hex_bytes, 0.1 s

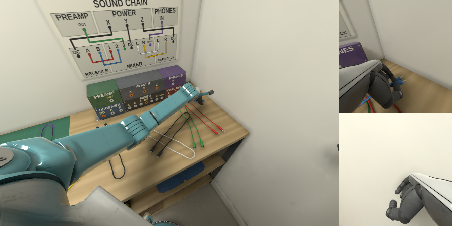R 452 270 180, -10 58 81, 89 -31 33, 11, tips 18 29 106, 18 65 107, 6 44 74. L 187 470 562, 51 86 10, 7 8 -99, 0, tips 19 -38 106, 18 -60 107, 7 -44 63. Base. Head 28 45. Camera 511, 0 71 71, 100 0 0

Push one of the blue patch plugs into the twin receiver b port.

800800800800800800E1B8008008008008008008008008007B781B7CA7F67388D5FFF800800800800800800800800800800800800800800
